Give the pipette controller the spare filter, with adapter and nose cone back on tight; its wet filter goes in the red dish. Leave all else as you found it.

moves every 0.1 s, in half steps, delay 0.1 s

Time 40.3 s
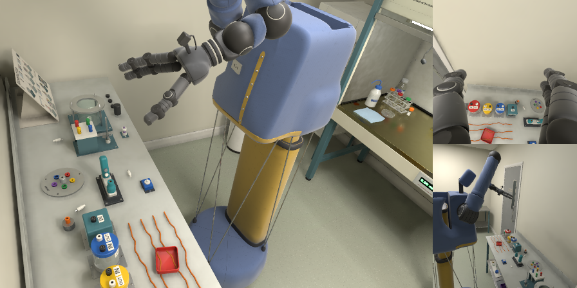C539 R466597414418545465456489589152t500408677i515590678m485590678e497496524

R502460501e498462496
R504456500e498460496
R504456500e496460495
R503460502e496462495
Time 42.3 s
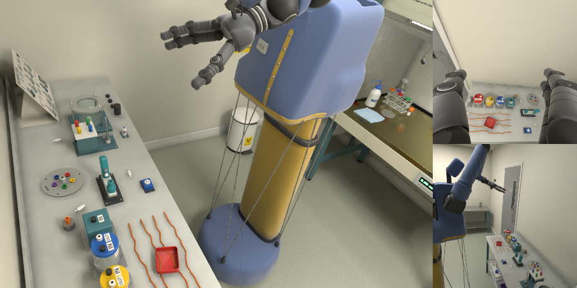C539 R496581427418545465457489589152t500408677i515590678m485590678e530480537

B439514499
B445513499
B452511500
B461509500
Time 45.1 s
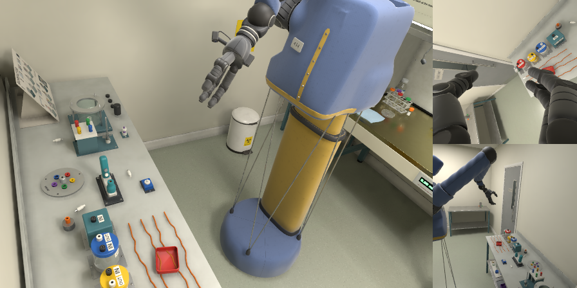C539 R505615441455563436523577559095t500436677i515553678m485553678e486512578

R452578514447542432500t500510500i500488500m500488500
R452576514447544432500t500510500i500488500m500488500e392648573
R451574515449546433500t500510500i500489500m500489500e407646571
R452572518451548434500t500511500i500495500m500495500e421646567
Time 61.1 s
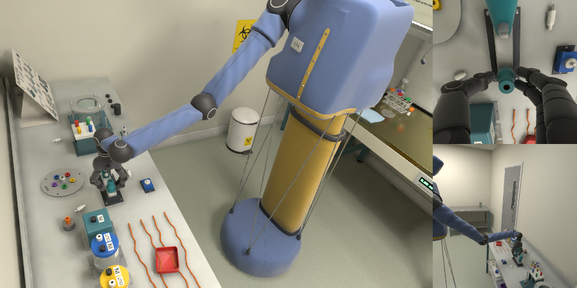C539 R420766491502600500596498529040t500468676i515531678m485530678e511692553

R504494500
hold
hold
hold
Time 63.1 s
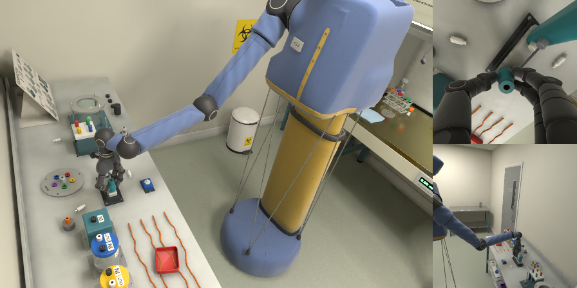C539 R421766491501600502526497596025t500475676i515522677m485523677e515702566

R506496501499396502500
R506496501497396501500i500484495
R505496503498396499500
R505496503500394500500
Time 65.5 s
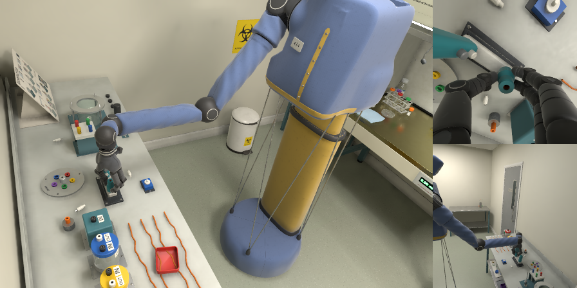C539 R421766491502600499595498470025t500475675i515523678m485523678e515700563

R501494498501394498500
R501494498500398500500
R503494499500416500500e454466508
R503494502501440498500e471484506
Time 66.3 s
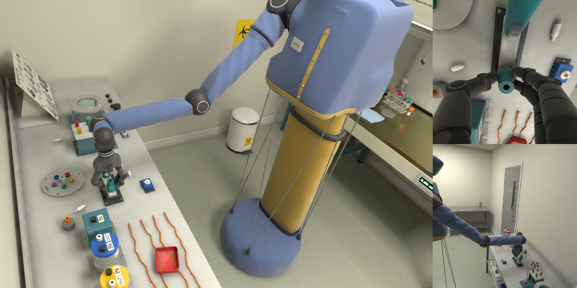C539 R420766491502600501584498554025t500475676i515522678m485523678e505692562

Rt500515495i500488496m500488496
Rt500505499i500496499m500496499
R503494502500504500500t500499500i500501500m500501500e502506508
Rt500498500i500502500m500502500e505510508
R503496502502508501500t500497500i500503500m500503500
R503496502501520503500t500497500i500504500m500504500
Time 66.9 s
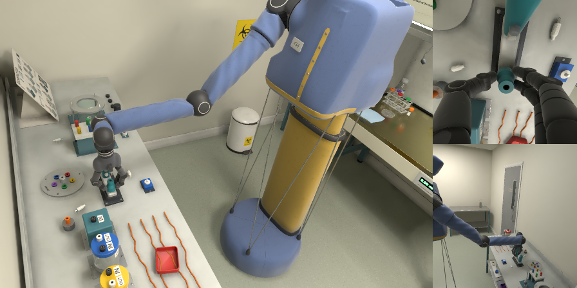C539 R420765491502600501585497552030t500473676i515524678m485526678e507693561

R504494500499538502500
R504494500500566500500
R504494500500590500500i500503500m500502500
R506496501499602502500t500499500
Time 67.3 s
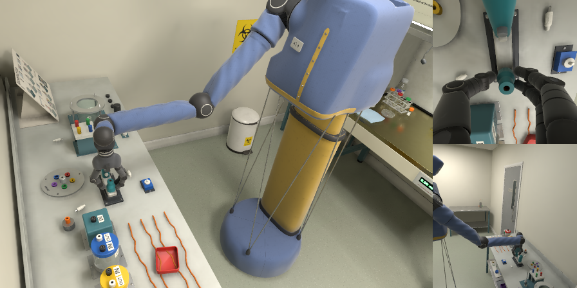C539 R420765492503600501598497518036t500470676i515528678m485529678e513698562

R505496503499604502500
R505496503500604500500t500499500
R503496502502602501500t500499500
R504498500501602503500
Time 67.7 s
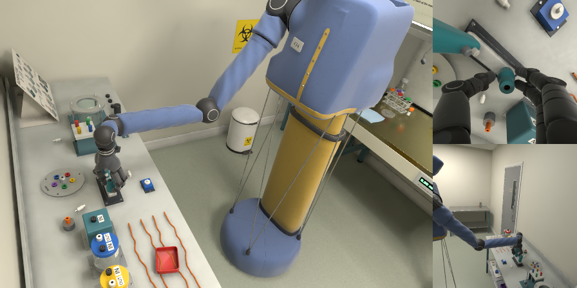C539 R421765492503600499582497444038t500469676i515530678m485530678e520705564

R506498501501602503500
R505496503499604502500
R503496502499604502500
R504498500500604500500
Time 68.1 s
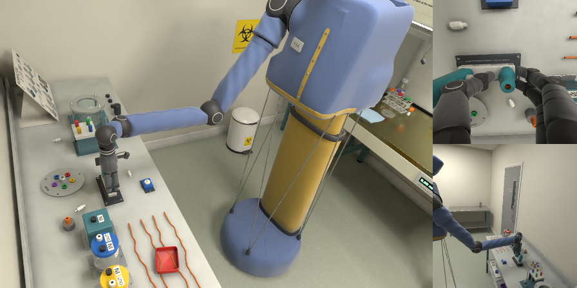C539 R421765492501600498520498402039t500469676i515530678m485530678e524709568

R505496499500602500500
R505496499501602503500
R505498499501604503500
R504496498500604500500
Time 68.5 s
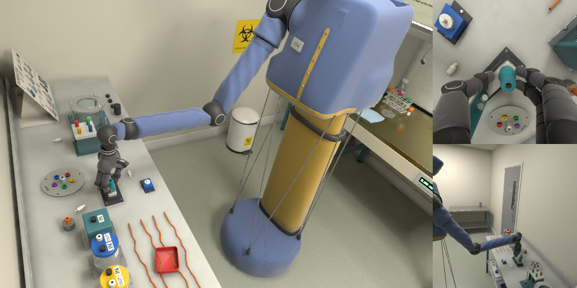C539 R421765492499600499446498416039t500469676i515530678m485530678e526712572

R504496498500602500500
R504496498500602500500
R504496498499604502500
R502496497501604503500
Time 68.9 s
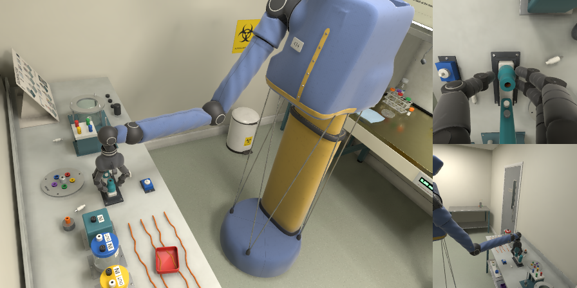C539 R422765492499600499403499478039t500469676i515530678m485530678e525711572

R502496497502602501500
R502496497500602500500
R504498498500604500500
R502498497500604500500
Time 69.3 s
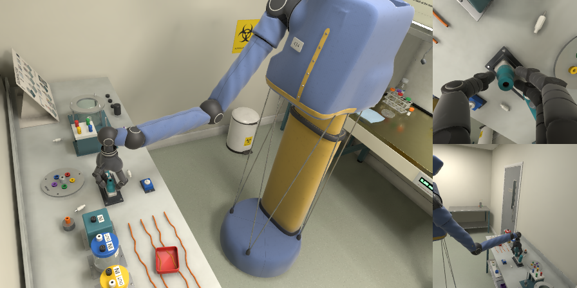C539 R422765491498600501415498552039t500469676i515530678m485530678e521709571

R501496498500602500500
R501496498500602500500
R501496498501604498500
R501494498501604498500
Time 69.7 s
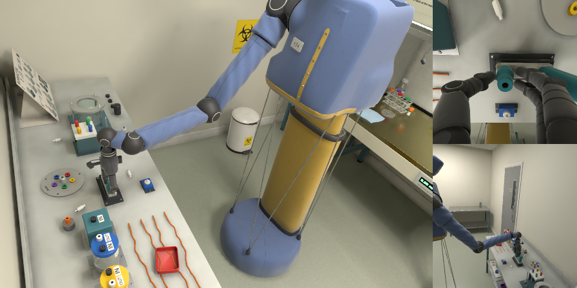C539 R421765491499600501476499597039t500469676i515530678m485530678e517704567

R502496501503602499500
R500496500502602501500
R500496500500602500500
R502496501501598498500
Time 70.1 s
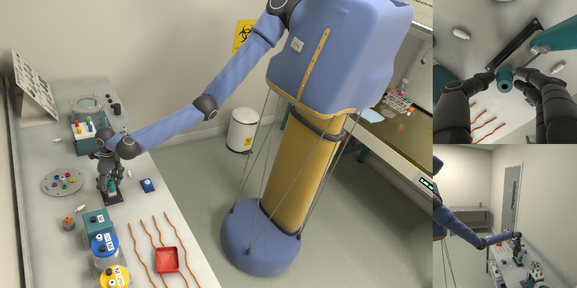C539 R421765491501600501550499587039t500469676i515530678m485530678e513697560

R502494504503592499500e489468463
R503494502503580499500e495484481
R502494504501564498500e500494488
R503494502500540500500
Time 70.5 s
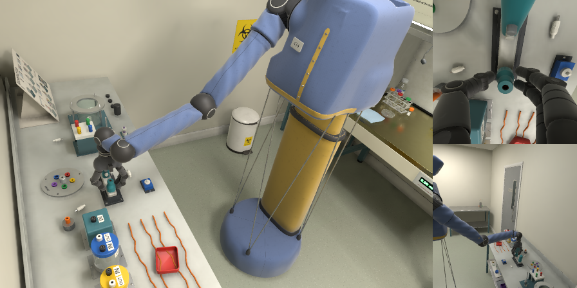C539 R420766491502600501592498539039t500469676i515530678m485530678e511694557

R503494502
hold
hold
R504494500500498500500t500501500i500499500m500498500e505502496
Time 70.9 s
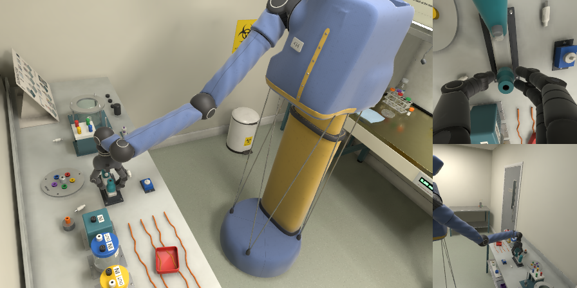C539 R420766491502600500596498528039t500469676i515530678m485530678e511693557

R503494499500496500500t500509500i500490500m500490500e505504499
R503494499500496500500t500502500i500498500m500498500e506504497
R503494499500494500500t500509497i500492498m500493498e508502495
R504496500500486500500t500516494i500488496m500487495e505498491
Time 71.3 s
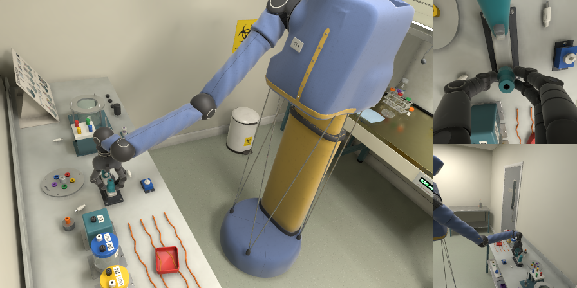C539 R420765491502600501595498530031t500473676i515526678m485526678e511695558

R504494500500474500500t500521492i500484494m500483494
R504494498499442502500t500519493i500485495
R503494499499412502500t500519493i500485495m500484495
R504494500500398500500
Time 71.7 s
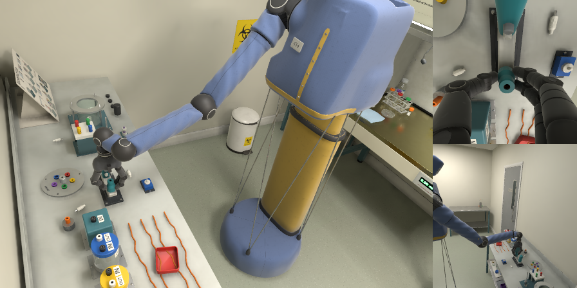C539 R420766490502600501581498559025t500476675i515524677m485524677e513698562

R504494500499396502500
R506496501499396502500
R504496500499396502500
R504496500500396500500
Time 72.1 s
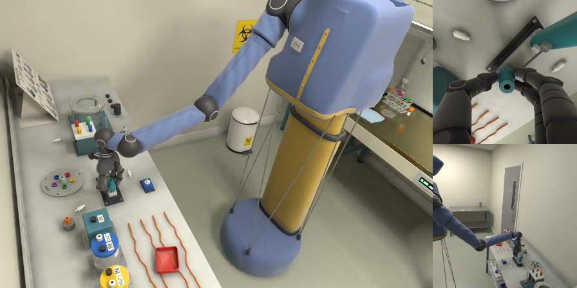C539 R421765490501600503516497599025t500476675i515523677m485524677e517704567

R504496500500396500500
R506496501499396502500
R505496503497396501500
R505496503500396500500
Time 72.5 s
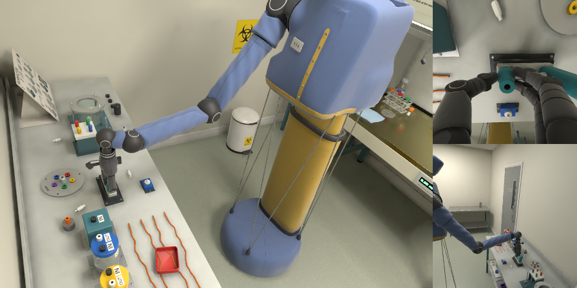C539 R421765490499600502442498582025t500476675i515523677m485524677e521709571

R503496502500396500500
R501496503500396500500
R502496504500396500500
R502496504500396500500
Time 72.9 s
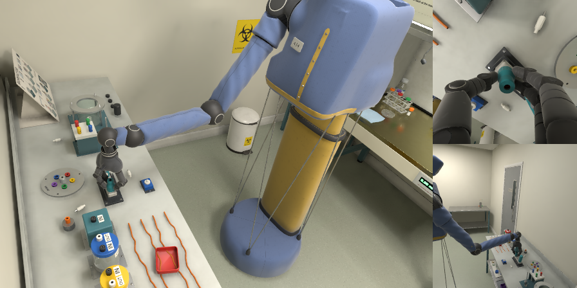C539 R422765491498600501402498517025t500476675i515523677m485524677e524711572

R501496503500396500500
R499496502500396500500
R501496503500396500500
R501496503500396500500
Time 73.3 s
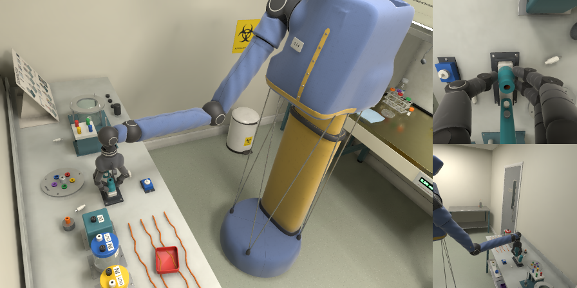C539 R422765491498600499418498443025t500476675i515523677m485524677e525711571

R499496502500396500500
R499496502500396500500
R500496500501396498500
R500496500501396498500
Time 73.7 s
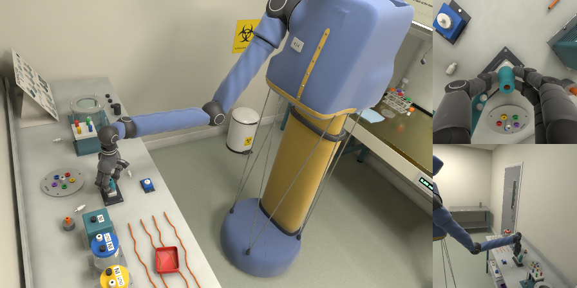C539 R421765492499600498481498402025t500476675i515523677m485524677e524709568

R498494499501396498500e461466479
R498494499500396500500
R499496497500396500500
R501496498503396499500
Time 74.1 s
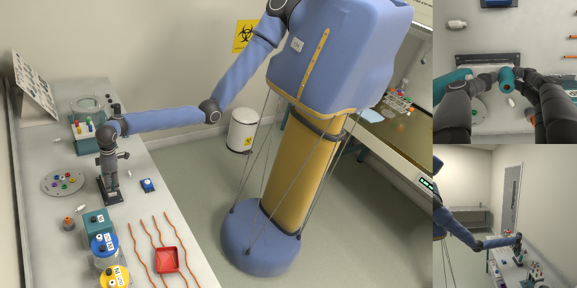C539 R421765492501600498556498417025t500476675i515523677m485524677e518704565

R501494498503396499500
R501494498501396498500
R502494497500396500500
R502494497500398500500
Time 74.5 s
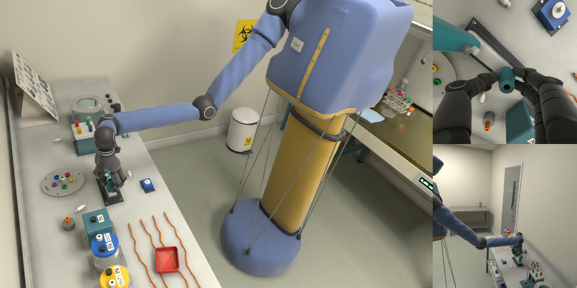C539 R420765491502600499598498480025t500476675i515523677m485524677e510696562

R504494498501402498500e449460504
R504494498501418498500e467476504
R505494499500438500500
R504488500500464500500
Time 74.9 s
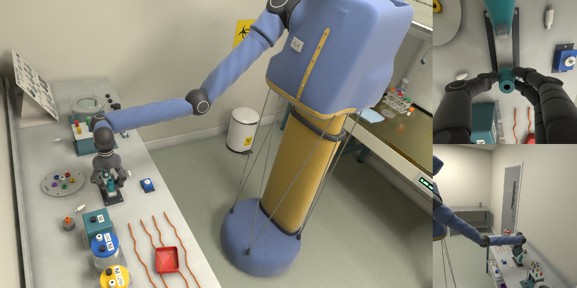C539 R420765491502600501589498545025t500476675i515523677m485524677e505692562

R504484500
R505478499
R506478501
R506482501
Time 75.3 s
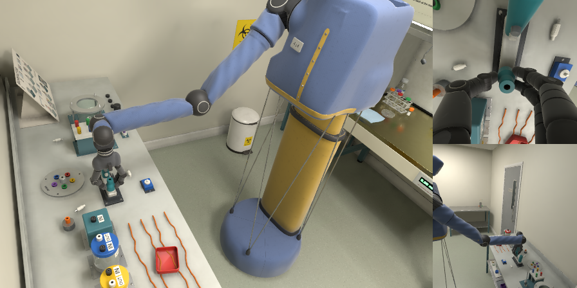C539 R420763490502600501584498554025t500476675i515523677m485524677e508692558

hold
hold
hold
R504478500502504501500e509504496
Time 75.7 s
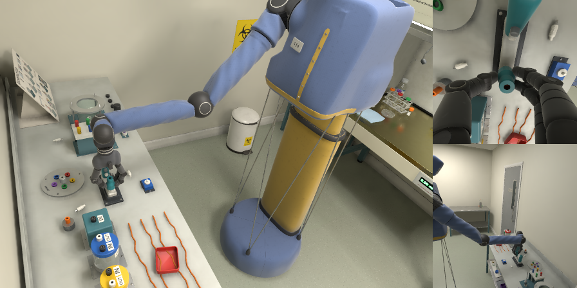C539 R420762491502600501584498554025t500476675i515523677m485524677e508692557

R504460500502510501500e526508483
R508448498500522500500e536512479
R509446501500536500500e537520489
R520456505502550501500e545536503
